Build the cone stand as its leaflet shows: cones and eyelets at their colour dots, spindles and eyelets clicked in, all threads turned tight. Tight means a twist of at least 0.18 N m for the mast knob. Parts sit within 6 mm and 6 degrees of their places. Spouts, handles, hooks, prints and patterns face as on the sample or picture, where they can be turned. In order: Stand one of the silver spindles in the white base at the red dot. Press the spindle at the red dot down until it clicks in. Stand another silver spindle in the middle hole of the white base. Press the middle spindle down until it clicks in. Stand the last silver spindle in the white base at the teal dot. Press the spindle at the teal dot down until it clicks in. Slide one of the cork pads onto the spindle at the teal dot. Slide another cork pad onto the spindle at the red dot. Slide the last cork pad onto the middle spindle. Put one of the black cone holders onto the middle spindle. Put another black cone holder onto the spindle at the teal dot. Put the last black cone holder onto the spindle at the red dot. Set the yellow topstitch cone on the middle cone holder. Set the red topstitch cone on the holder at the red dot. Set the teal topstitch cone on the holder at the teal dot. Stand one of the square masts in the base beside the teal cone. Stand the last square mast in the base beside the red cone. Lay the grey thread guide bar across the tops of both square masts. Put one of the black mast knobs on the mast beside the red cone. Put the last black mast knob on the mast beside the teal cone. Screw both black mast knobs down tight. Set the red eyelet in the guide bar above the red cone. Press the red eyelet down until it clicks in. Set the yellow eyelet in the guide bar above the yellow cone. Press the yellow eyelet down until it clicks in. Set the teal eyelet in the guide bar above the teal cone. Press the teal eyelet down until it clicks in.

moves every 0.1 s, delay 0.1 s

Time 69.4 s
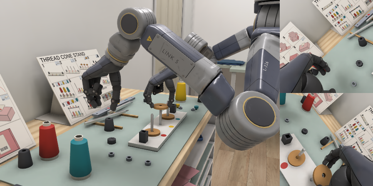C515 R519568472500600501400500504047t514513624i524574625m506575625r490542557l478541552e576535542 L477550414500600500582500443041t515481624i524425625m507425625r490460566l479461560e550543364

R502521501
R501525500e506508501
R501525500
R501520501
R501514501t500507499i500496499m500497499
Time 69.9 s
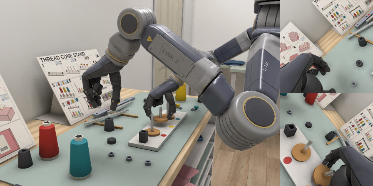C515 R519580473500600501400500504047t514513624i524574625m506575625r490542557l478541552e579540542 L477550415500600500582500443041t515481624i524425625m507425625r490460566l479461560e550543364

R501509500t500502500i500499500m500499500
R501505501t500499500i500501500m500501500
Rt500498500i500502500m500502500
Rt500497500i500504500m500504500
R502499500t500496500i500505500m500505500
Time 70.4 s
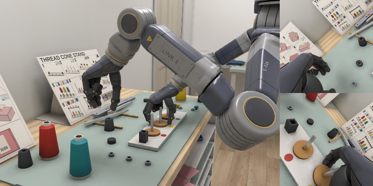C515 R519584473500600501400500504051t514511624i524576625m506577625r490542557l478541552e581542542 L477550414500600500582500443041t515481624i524425625m507425625r490460566l479461560e550543364

Rt500497500i500507500m500507500r500498503l500500502
Rt501500500m500505500r500498506l500499503
Rt501502500
R501494500l501497504 L501501505500501500500t500498500i500501500m500501500l500500499
R501485500r500500502l501498503 L500504514500502500500t500493499i500503500m500503499r500500498l500500498
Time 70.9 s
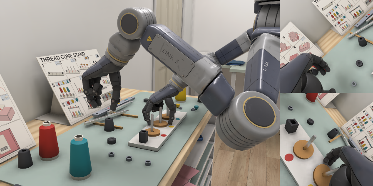C515 R519584473500600501400500504060t515509624i524583625m506584625r490540562l478540555e581542542 L477550415500600500582500443040t515481624i524425625m507425625r490460566l479461560e550543364

R501474501r500500502l501499503 L499508525500504500500t500498500i500501500m500501500r500500499l501500500
R501464501r500500502e488483501 L498512536500505500500t500502500r500500501
R504462506500502500500r500500502e489482503 L497514543500506500500r500500501l500500501
R510466514500505500500l500501501e496487507 L497516547500507500500
R517475525500509500500t500506500i500495500m500492500e505495513 L497516547500507501500
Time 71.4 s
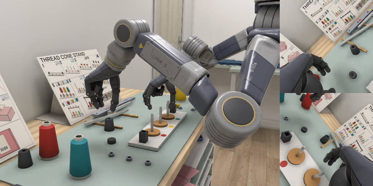C515 R520568474499600501400499506059t515510624i524583625m506584625r490540566l479539559e577536543 L476556432500600500576500435038t515480624i524426625m507427625r490460566l479461560e545545369

R523484536500513499500m500490500e514502519 L498515547500508501500
R527491542500515499500t500505500i500495500m500495500e520506522 L498515547500508500500
R528493543500515500500t500504500i500495500m500496500e523507522 L497516547500507500500
R528494543500515500500t500504500i500495500m500498500e525507522 L497515546500507501500
R528496543500515500500t500504500e527507521 L497514543501507501500
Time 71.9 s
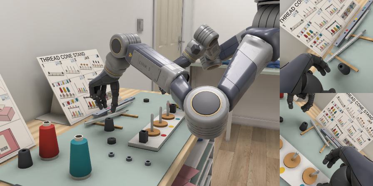C515 R534560494500600500405499531044t515517624i524576625m506575625r490540566l479539559e585537553 L475566458501600499566499425039t515480624i524426625m507427625r490460566l478461560e536545381

R529498543500514499500m500498500e531507521 L498514533501505501500
R529499543500513499500m500500499e536507521 L500514518
R528499542500513500500m500501500e539504521 L501511507500501500500
R528500542501512500500m500501500e540492527
R528501542501512499500e541477532
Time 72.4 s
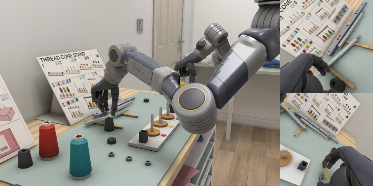C515 R550559517499600500416500554039t515520624i524574625m506574625r490540566l479539559e604541564 L474573471500600499561499421039t515480624i524426625m507427625r490460566l478461560e532545389

R528502543500513499500e546470531
R528505542500514499500e552482523
R528509541500514500500e556495510
R527512541500514500500e558500501
R526514541500515500500e558500495
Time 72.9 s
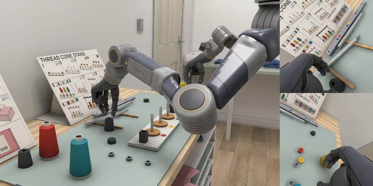C515 R565562540500600500433500574039t515520624i524574625m506574625r490540566l479539559e632532576 L474573471500600500561500421039t515480624i524426625m507427625r490460566l478461560e532546390

R526515539500515500500e553500490
R525514537500514500500e547499487
R519514529500511500500e535499489
R511515516501506500500
R505512506
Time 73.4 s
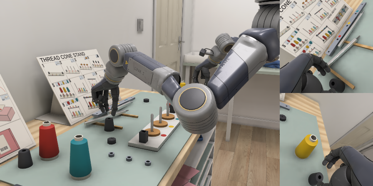C515 R578571559500600499452501588039t515520624i524574625m506574625r490540566l479539559e660531570 L474573471500600500561500421039t515480624i524426625m507427625r490460566l478461560e532546390

R502505501500501499500
hold
hold
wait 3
R500500499 L500500499
hold
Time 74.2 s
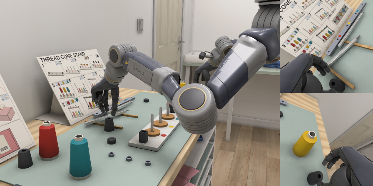C515 R579573559501600499453501588039t515520624i524574625m506574625r490540566l479539559e662532569 L474573471500600500561500421039t515480624i524426625m507427625r490460566l478461560e532546390

hold
L501499499
hold
L501501499
R500499499 L501509499
L501516498501500501500
L501517498
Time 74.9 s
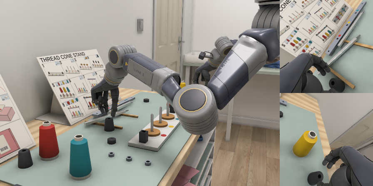C515 R579573559501600499453501588039t515520624i524574625m506574625r490540566l479539559e662532569 L474574470500600500561500421039t515480624i524426625m507427625r490460566l478461560e533546390

L501515499t500496500i500504500m500504500
L501510500m500505500
L501505500t500496500i500504500m500505500e500499499
Lt500497500i500504500m500505500
Lt500497500i500504500m500505500
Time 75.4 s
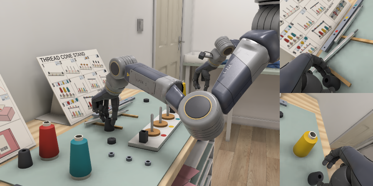C515 R578573559501600499453501588039t515520624i524574625m506574625r490540566l479539559e662532569 L474582470499600500561501421031t515477624i524430625m507431625r490460566l478461560e536549389

Lt500497500i500504500m500505500
Lt500501500i500504500m499500500
Li500504500
Li500504500m500499499
Li500505500
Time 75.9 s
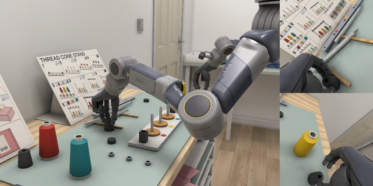C515 R578573559501600499453501588039t515520624i524574625m506574625r490540566l479539559e662532569 L474582470499600500561501421026t515476624i524436625m506434626r490460566l478461560e536549389

Lt500495500i500501500m500502500l501500499
L501499499t500493499m500503499r500500497l501500497
L501491499t501493499i499500499
L502482500t501494499i499504499m500503500r500500497l500500497
L510475501t501494499m500504500r500500497l500500498
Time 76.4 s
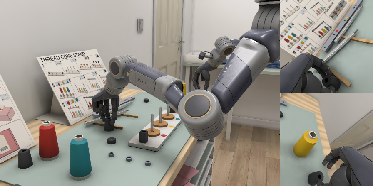C515 R578573559501600499453501588039t515520624i524574625m506574625r490540566l479539559e662532569 L474580470499600500561501421024t515475624i524437626m506435625r490460564l479461557e535549389

L519471501t501492499i499505499m500505499r500500497l500500498
L528467501r500500497l501499498
L535465502t501490498i499505498r500500497l501499498e496493495
L540468504t501489497i499506498m500505498l501499498e497494496
L545475504t501488497r500499498l500499498e499497498
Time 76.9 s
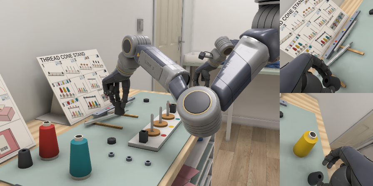C515 R578573559501600499453501588039t515520624i524574625m506574625r490540566l479539559e662532569 L485564471499600501561501421023t515475625i523438626m506436625r490460560l479460554e534546387

L549484504r500499498
L551492504l500499499
L550497504r500499499l500499499
L546500504
L531506503e505506502
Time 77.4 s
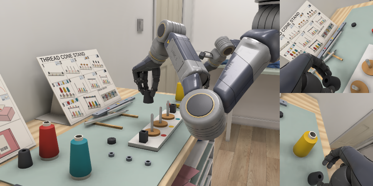C515 R578573559501600499453501588039t515520624i524574625m506574625r490540566l479539559e662532569 L512556472499600501561501421022t515475624i523438625m506436625r490459557l478458552e536549387

L515510501t500488497r499499499e506505499
L506507500t500490498i500505499e505504499
L502502500500500499500t500492499i500504499m500504499r500499499
hold
Lt500492498r500499500
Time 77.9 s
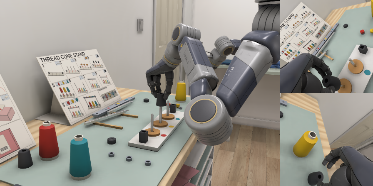C515 R578573559501600499453501588039t515520624i524574625m506574625r490540566l479539559e661532569 L520559473500600500561500421023t515475624i524438626m506436625r490458556l478458551e539551387

R501501499 L500500499
R502508499501500501500 L500504500500500501500
R503515499 L500508500
R502517499 L500511500
R501515499t500504500i500496500m500496500 L500514499
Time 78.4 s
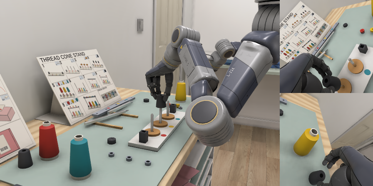C515 R579577559500600500454500589039t515520624i524574625m506574625r490540566l479539559e663533568 L520561473499600500561501421023t515475624i524438625m507436626r490457556l478458551e540552387

R501510500i500495500m500495500 L500521499
R501505499t500504500i500495500m500495500 L501527499
Rt500504500i500495500m500495500 L501525499
Rt500504500i500495500m500495500 L500519499t501494499i499503499m500503498e512505496
Rt500504500i500495500m500495500 L500512499t500498500i500501500m500501500
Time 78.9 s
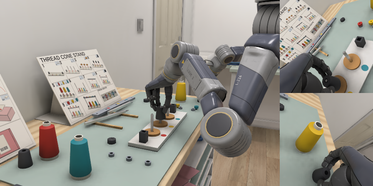C515 R579582559500600500453500588028t515524624i524568625m506568625r490540566l479539559e664534566 L520573473499600500561501421023t515475624i524438625m507436626r490457556l478458551e550558385

Rt500499500i499500500m500495500 L501505499t500501500i500499500m500499500
Rt500504499i499499499m500499499 L501501499t500502500i500498500m500498500
Rt500509498i499497499m500498499r500501498l500500498 Lt500503500i500497500m500496500
Rt500512497i500495499m500498498r500500497 Lt500504500i500496500m500495500
Rt500508498i500496499r500500497l501500497 Li500492500m500494500r500502503l501502502
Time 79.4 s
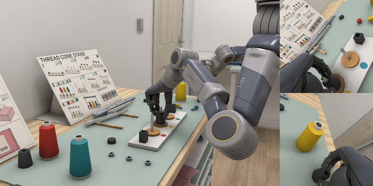C515 R579582559500600500453500588025t515525624i523565625m506565625r490540566l479539559e664534566 L520576473499600500561501421028t515478625i524436626m507434625r490457556l478458551e552559383

Rt501508499i500495499m500496499r500500497 Lt500501500r500503504l500501503
Ri499495499r500500497l501501498 Lt500499500r500502506l500502506
R500493499t501509498r500500497l500501498 L501492500
R500485499r500500497l500500498 L500482499r500501503l500500503
R495482492500497501500r500501497l500500498e489496507 L496474496499499500500r500500502l500500502
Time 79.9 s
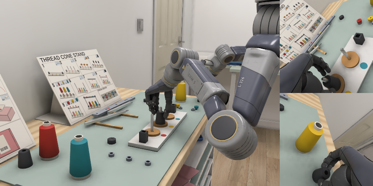C515 R579581559500600500453500588024t515526624i524565625m507565625r490540561l479540555e664534567 L520575473499600500561501421037t515479625i524428626m507428625r490460562l478461557e551559384

R488483481500493500500t501509498r500501497l500501498e477499510 L490468491500498500500t500501500i500499500m500499500r500500502
R481485470500490500500l500501498e463505511 L478472483500496500500r500500502
R475487463500487500500t501510498m500495498r500501498e453508510 L466481475500493500500r500500502l501500501
R473488459500485500500i499494499l500501499e448507507 L460487470500491500500
R473488458500485500500r500501499e445505503 L459488469500491500500
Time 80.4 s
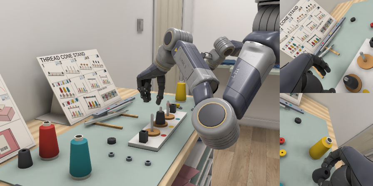C515 R570572548499600500441500581024t515526624i524565625m507565625r490541557l478541552e649535572 L510561467499600500566500425038t515480624i524427626m507427626r490460566l478461559e542552382

R473489459500485500500i499494498m499495498r500502499e444504498 L460487469500492500500
R473489459500485500500t502511497e444502495 L460487470500492500500
R473488459500485500500e445499491 L460489470500491501500
R473488460500485501500e449496487 L460491470500492501500
R473488459500485501500t501511497e452493486 L459493469500492500500
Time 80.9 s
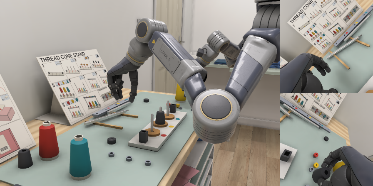C515 R556567528500600500422500563023t516526624i523565625m506565625r490543556l478542551e618537572 L489555453500600500576500436038t515480624i524427626m507427626r490460566l479461559e539545377

R473488459500485500500e454491484 L459495469500492500500
R473488460500485500500e458490482 L459497470500493501500
R473488460500486501500e462490481 L459499470500493501500
R474489461499486501500e466489480 L460499470500493501500
R476490463499486501500e471489481 L460499470500493501500
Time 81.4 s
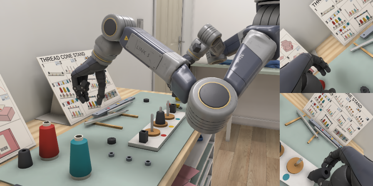C515 R538560504500600501407500536023t516527624i523565625m506565625r490543556l478542551e593532563 L463553435500600500586500449038t515480625i524427626m507427626r490460566l479461559e535538375

R483496474500490501500 L459499471500493501500
R492504487500495501500 L459498471500493501500
R499507496t500511497 L460498471500493500500
L460499471499493501500
L463505473499492501500
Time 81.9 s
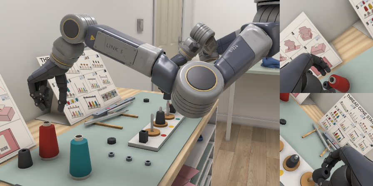C515 R529559492499600501402499521023t516527624i523565625m506565625r490543556l478542551e584529557 L439553419501600501592500460038t515480625i524427626m507427626r490460566l479461559e528530377

L467515476500491501500
L478528484500491501500e492496511
L491539494499492501500
L499538499499494501500
L502528501500496501500
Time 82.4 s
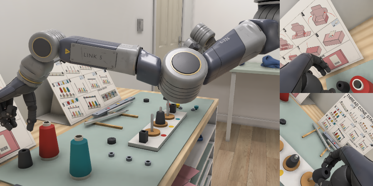C515 R529559492499600501402499521023t515527624i523565625m506565625r490543556l478542551e584529557 L423565408500600500597500475038t515480625i524427626m507427626r490460566l479461559e523526383

L502514501
L502504501
L501500501
hold
hold
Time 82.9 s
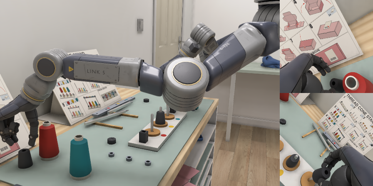C515 R529559492499600501402499522023t515527624i523565625m506565625r490543556l478542551e584529557 L423573408500600500598501479038t515480625i524427626m507427626r490460566l479461559e524530385

hold
L502498501
R501499501 L503498501
Rt500511498 L503498501
hold
hold
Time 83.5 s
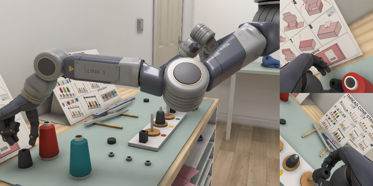C515 R529559492499600501402499522023t515526624i523565625m506565625r490543556l478542551e584529557 L423573409499600500598501479038t515480625i524427626m507427626r490460566l479461559e524530384

hold
R501503501500500498500 L501505501
R501506501499500497500 L501511500499500499500
R501507500 L501514500
R502507501 L501513500
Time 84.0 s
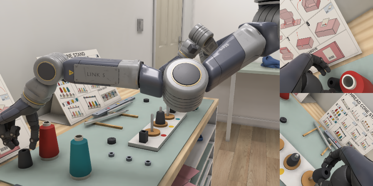C515 R529561492502600500402502522023t515526624i523565625m506565625r490543556l478542551e584530557 L423576409501600499598499478038t515480625i524427626m507427626r490460566l479461559e524531385

R502512501 L502511500
R502517500 L502507501t500495500i500505500m500505500
R501522500 L501505501t500494500i500506500
R501524500e507508501 L501503501i500506500m500506500
R502520501 Lt500495500i500506500m500506500
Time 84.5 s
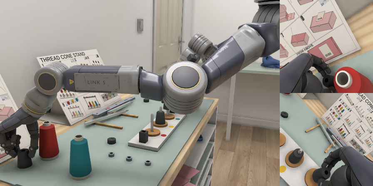C515 R529570492502600500402502521023t515526624i523565625m506565625r490543556l478542551e587534557 L423582409501600499598499479029t515475625i524432626m507431626r490460566l479461559e525532387

R502514501t500508498i500495499m500496499 Lt500496500i500506500m500506500
R501509500t500503500i500498500m500499500 L502499500t500499500i499502500m500501500
R501505500t500499500i500501500m500501500 Lt500494499i499502499m499502499r500500499
Rt500498500i500502500m500502500 Lt501489497i499504498m499504498r500500497l500500498
Rt500497500i500504500m500503500 Lt501487496i499506498m500506497
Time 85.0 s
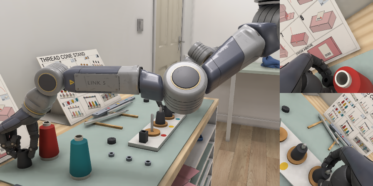C515 R529577492502600500402502521026t515525625i524566625m506566625r490543556l478542551e590537557 L423582409500600499598499479025t515474625i524435626m506434626r490460566l479461559e525532387

Rt500496500i500505500m500504500 Lt501488497r500500497l501500497
Rt500497500i500504500m500505500r500498504l501498502 Lt501487497i499507499m500506498r500500497
Ri500503500l500499503 Lr500500497l501500498
Rr500498507l500498505 Lr500500497l500500498
R501492501r500500504 L502492501
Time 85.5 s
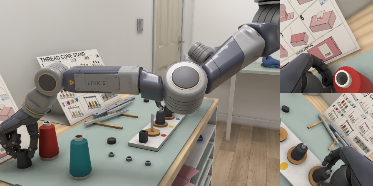C515 R529577492502600500402502522036t515521625i524572625m506572625r490541559l478541554e590537557 L423582409500600499598499479023t515473624i524435626m506434625r490460561l479460555e525533387

R501482501r500500502l500500502 L502483501r500499497l500500498
R503473505r500500502l501500502 L499474505500501501500
R506469512500501500500t500499500i500501500m500502500r500499503e498486508 L496469511500503500500l500499498
R510475527500504500500t500492500i500509500m500509500r500500502l500500502e510488517 L492462518500505500500
R514485541500506500500r500500502l500500502e526495524 L490457523500506500500r499499499
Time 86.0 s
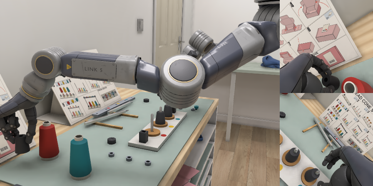C515 R531565496502600500403502523038t515520625i524573626m506573625r490540565l479540558e588533559 L422570412500600499597499476023t515473624i524435626m506434626r490459558l479460553e523529387

R516491549500507500500e537500526 L498457528500508500500
R517493550500507500500e541500525 L510460532500510500500r500499499l500499499
R517493549500507501500e543500522 L525473531500511500500e504500493
R517492548501507501500e544499518 L538487528500511500500e511514484
R517492548501507500500e544498515 L546496526501511500500t501488497i499507498r499499499e515522483
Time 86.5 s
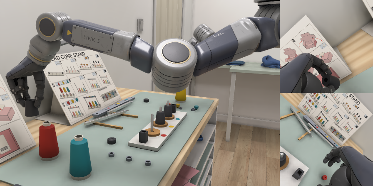C515 R540560522501600499407501536053t514513625i524581625m506581625r490540566l479540560e609532571 L427552428500600499591500459023t515473624i524435626m506434626r490458557l478458551e519521389

R517493548500507500500e544498511 L548499525501510500500e516522486
R517493549500507500500e544498508 L548501526500510499500e515520489
R516493549500507500500e541497505 L548501526500511499500
R516493548500507500500e538497502 L548500526500511499500
R515494545501507500500e534498500 L548500524500510499500
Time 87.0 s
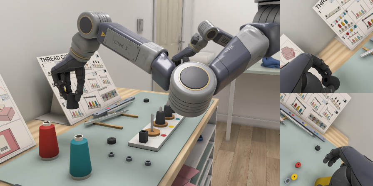C515 R549556549500600499412501548053t514513625i524581625m506581625r490540566l479540560e634531576 L453551441499600499581500441023t515473624i524436626m506434625r489458556l478458551e527532381

R511499533501505500500e524500498 L549502522501511499500
R506506517 L550503518501511499500
R503508506500501500500 L552505514500512499500
L553506511500512499500
L553506508500512499500e519516494
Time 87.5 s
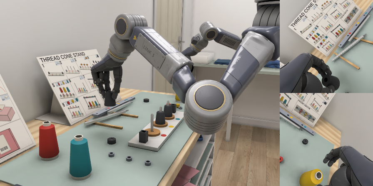C515 R554558561500600499415501553053t514513625i524581625m506581625r490540566l479540560e646532574 L481553450500600499567500426023t515473624i524436626m506434625r489458556l478458551e535541378

L553506507500512500500e520515494
L552506507501512500500e520515496
L550506507501512499500
L537508505500509499500
L520511502500505499500
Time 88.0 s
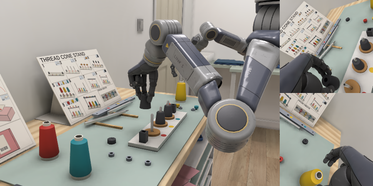C515 R554558561500600500415501553053t514513625i524581625m506581625r490540566l479540560e646532574 L506556453499600500550500414023t515473624i524436626m506434625r489458556l478458551e546550375

L508510501t501489497i499506498r500499500
Lt501491498i499505498m500505498
hold
Lm500504499
L501499499
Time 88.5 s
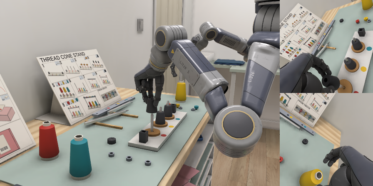C515 R554558561500600500415501553053t514513625i524581625m506581625r490540566l479540560e646532574 L511559454500600500546500411023t515474624i524436625m507435625r490457556l478458551e550554375

hold
hold
R501499499 L500501498
hold
hold
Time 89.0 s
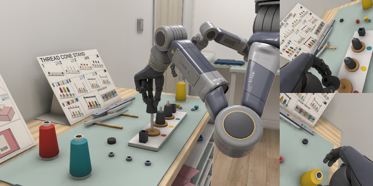C515 R554557561500600500415501553053t514513625i524581625m506581625r490540566l479540560e646532574 L511559454500600500547500411024t515474624i524436625m507434626r490457556l478458551e551554375

R501501499 L501500499
R501508498 L501503499499500500500
R500515498 L502506500499500499500
R500519499501500501500 L501507500499500499500
R501519499 L500507499
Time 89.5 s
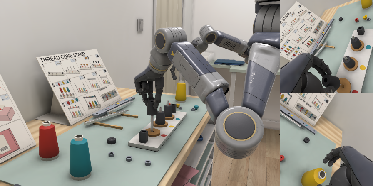C515 R554562561500600500415500553053t514513625i524581625m506581625r490540566l479540560e646534573 L511561454501600499546498411024t515474624i524436625m507434626r490457556l478458551e551554375

R501516499 L501512499
R501513500t501506500i500496500m500496500 L501518499
R501508500t501507500i500495500m500495500e502500499 L501522500
R501505499i500495500m500495500e501499500 L501523500
Rt500504500i500495500m500495500 L501519499
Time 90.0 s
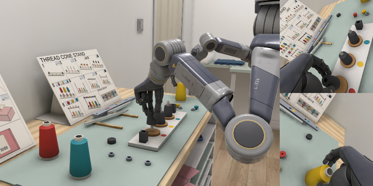C515 R554569561500600501415499553043t515518625i524577625m506577625r490540566l479540560e649538570 L511571454501600498546498411024t515474624i524436625m507434626r490457556l478458551e557559376

Rt500504500i500495500m500495500 L500514499t501493499i500503500
Rt500504500i500495500m500495500 L500509499t500498500i500501500m500501500
Rt500499500i500495500m500500499 L501504500t500501500i500499500m500499500
Rt500504499i500498500m500498499 L501501499t500502500i500498500m500498500
Rt500510498i499498499m500496499r500500498l500500498 Lt500503500i500497500m500496500
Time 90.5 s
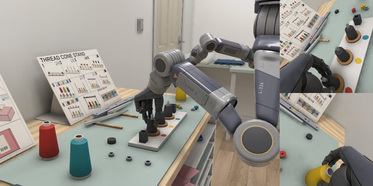C515 R554570560500600500415499553038t515519625i524571626m506573625r490540566l479540560e649538570 L511576454501600498546498411026t515476625i524435626m507434626r490457556l478458551e563562378

Rt501512498i499497499m500495499r500500497 Lt500504500i500496500m500495500
Rt501509498m500496499l501500497 Lt500503500i500495500m500495500r500502503l500501501
Rm500495499r500500497 Lt500501500r501503504l501502505
Rr500500497l501501498 Lr500500505l500501504
R501497500t500511498i500495499m500494498l500500498 L500497500r500500503l500501502
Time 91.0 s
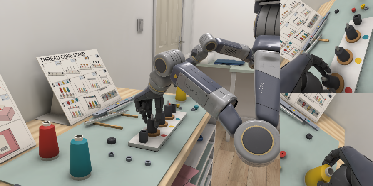C515 R554570560500600501415499553036t516521624i524572625m506573625r491540562l479540556e649538570 L511577454501600498546498411036t515479625i524429626m507427626r490459559l478460554e563562378

R501489500t500512498i500494499r499500497l500500498 L500488500r500500502l500500502e489493495
R499481496m500494498l500500498 L499478498r500500502
R496477485500498500500r500501497l500501498 L494471496r500500502
R492477474500496500500t501514498i499494499m500493499l500501498 L485471492500499500500t500504500i500495500m500496500r500500502l501500502
R488477464500494500500t501515497i499493499m500492498r500501498l500501498e464488510 L471480485500498500500t500508500i500491500m500492500r500500502
